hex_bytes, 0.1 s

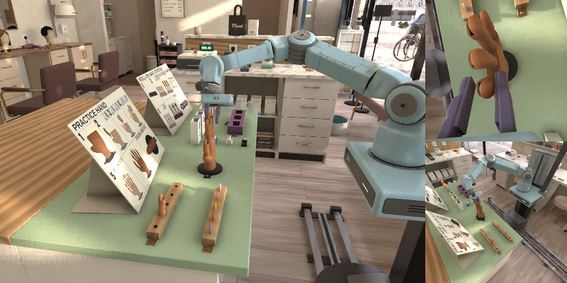R -14 327 941, -8 82 -57, -99 1 16, 26. Base. Camera 514, 0 40 92, 100 0 0

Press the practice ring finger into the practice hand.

8208037D0800800800A46800800800
